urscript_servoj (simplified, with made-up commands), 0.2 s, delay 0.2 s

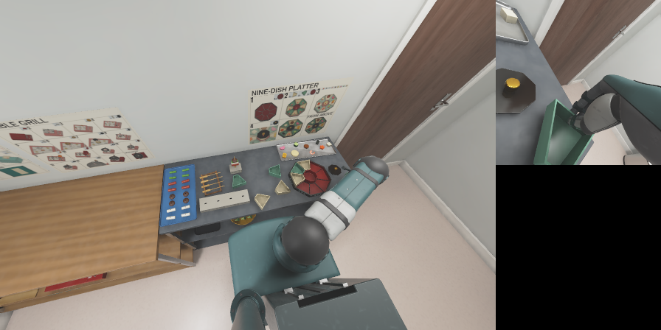R joints 63 86 58 -5 0, 401 -623 54, 4 -6 -100, 45 -89 7, 0, tips 14 40 124, 21 52 124, 4 52 126. Torso joints 865. Base. Camera 10 158 985, 55 -11 -83, -20 -98 0
servoj([1.0918, 1.4957, 1.0145, -0.0892, 0.0084])
rq_move(255)
set_thumb([0.014, 0.040, 0.124])
set_index([0.021, 0.052, 0.124])
set_middle([0.004, 0.052, 0.126])
set_torso([0.865])
set_base([0.000, 0.000, 0.0000])

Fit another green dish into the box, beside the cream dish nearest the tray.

servoj([1.0392, 1.3309, 1.2145, -0.1305, 0.0063])
set_thumb([0.018, 0.067, 0.111])
set_index([0.019, 0.036, 0.116])
set_middle([0.005, 0.041, 0.120])
set_base([0.000, 0.000, -0.0003])
